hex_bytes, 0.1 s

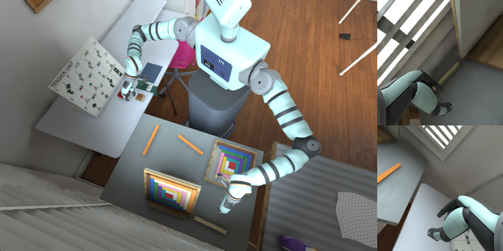R -329 808 536, 0 100 1, -70 1 -71, 18, tips 12 18 105, 12 61 106, 6 36 62. L 151 850 -13, 3 100 8, 37 -8 92, 18, tips 13 -18 104, 13 -61 106, 5 -36 62. Base. Camera 940, 0 91 41, 100 0 0

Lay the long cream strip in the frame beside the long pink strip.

800800800800800800C638008008008008008008008008008186CD85883A80C81BC60800800800800800800800800800800800800
